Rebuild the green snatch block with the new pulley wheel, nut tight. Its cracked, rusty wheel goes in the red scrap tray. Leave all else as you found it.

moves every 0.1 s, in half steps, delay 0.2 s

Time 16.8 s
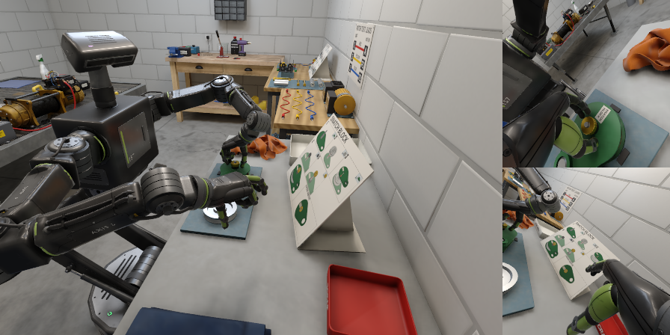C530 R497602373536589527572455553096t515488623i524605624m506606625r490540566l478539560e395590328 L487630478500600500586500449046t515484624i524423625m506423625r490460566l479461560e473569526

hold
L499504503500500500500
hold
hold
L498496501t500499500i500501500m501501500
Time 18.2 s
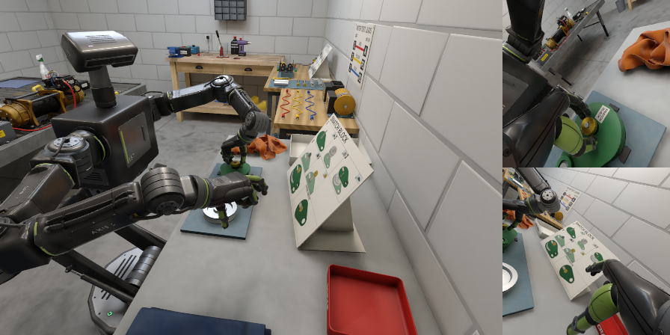C530 R497602373536589527572455553096t515488623i524605624m506606625r490540566l478539560e395590328 L486629478500600500583500445038t515480624i524427625m506427625r490460566l479461559e473569526

Lt502477495i499505497m500506496r500500497l501500498
Lt503467489i498511495m499511494
L499498503500496500500t503467487i498515494m499515493r500500497l501500497
R497496502 L498498504500476500500t503468488i498518495m499517493r500500497
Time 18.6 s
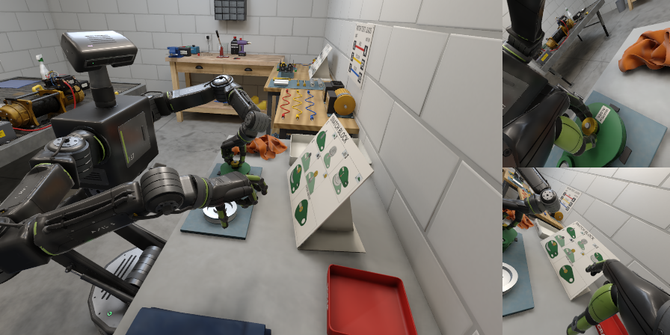C530 R497602373536589527572455553096t515488623i524605624m506606625r490540566l478539560e395590328 L486629478500600500583500445027t516475624i524433625m506432625r490460565l479461559e473569525

L498498504500452500500r500500497l501500498e497500518
L497498502500430500500i497517495r500500497l500500498
L498498501499416498500t505467487r500500497l500500498e490502549
L498498501499410498500
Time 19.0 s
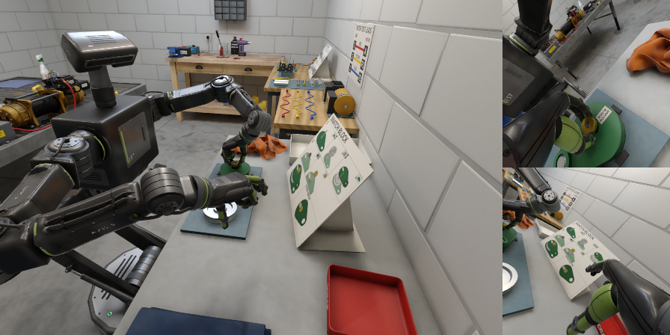C530 R497602373536589527572455553096t515488623i524605624m506606625r490540566l478539560e395590328 L487629478500600500592500461024t514473624i525434625m505433624r490460561l479461556e473569528

L498498501500410500500r500499498l500499498e481500564
L498498501498412501500
L498498501498412501500e470492568
L498498501500414500500m500515494r499499499l500499499
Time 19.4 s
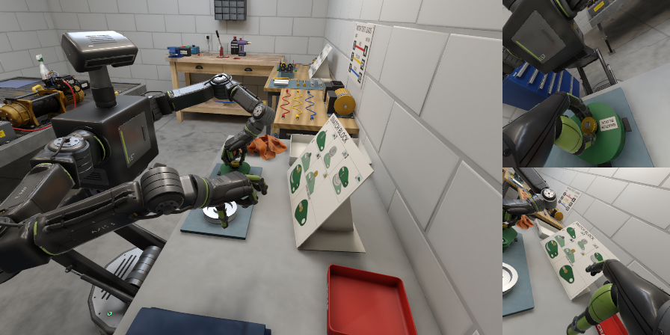C530 R497602373536589527572455553096t515488623i524605624m506606625r490540566l478539560e395590328 L487629478500600501597500524024t514473624i524434625m505434624r490460558l479460553e470570540

L498498501499418498500
L498498501499424498500e462486557
L498498501500426500500t506467487r500499499l500499499
L498498501500432500500
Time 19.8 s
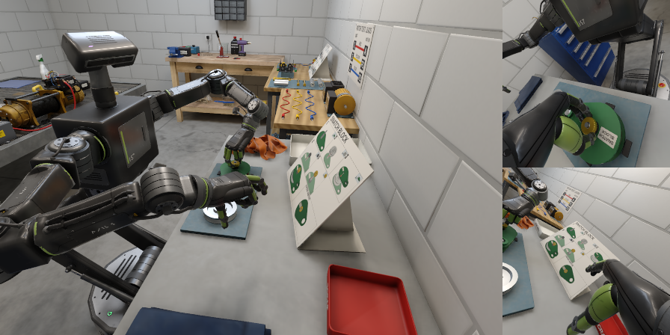C530 R497602373536589527572455553096t515488623i524605624m506606625r490540566l478539560e395590328 L487629478500600501564500577024t514473624i524434625m505434624r490459557l478459552e463568554

L498498501499436498500e468494539
L498498501499438498500
L498498501500440500500
L498498501500444500500e477476512
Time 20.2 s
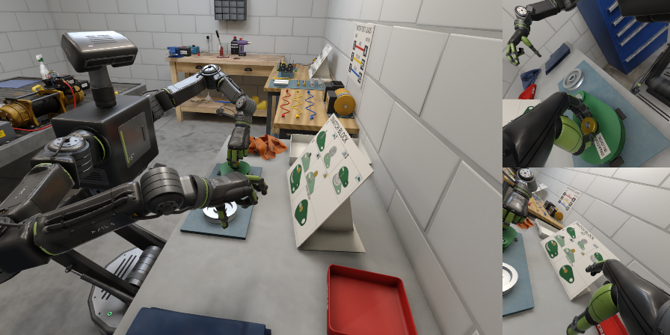C530 R497602373536589527572455553096t515488623i524605624m506606625r490540566l478539560e395590328 L486629478500600501517499599024t514473624i524434625m505434624r490458556l478458551e455565563

L498498501500446500500e481484512
L498498501500446500500e486490508
L498500501500448500500e492494505
L498500501500448500500e496502505
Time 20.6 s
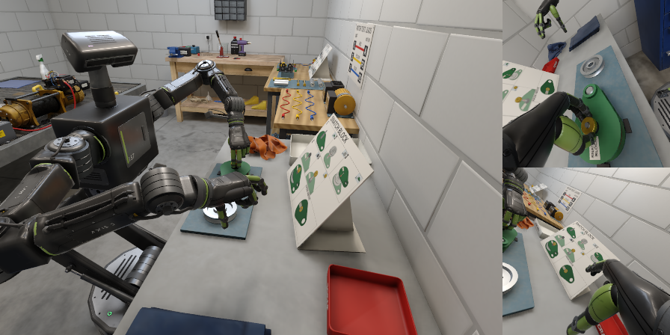C530 R497602373536589527572455553096t515488623i524605624m506606625r490540566l478539560e395590328 L486629478500600500475500597024t514473624i524434625m505434624r490458556l478458551e450561567

L498500501500448500500e504510502
L498500501500446500500e510510496
L499500503500446500500
L499498503500444500500
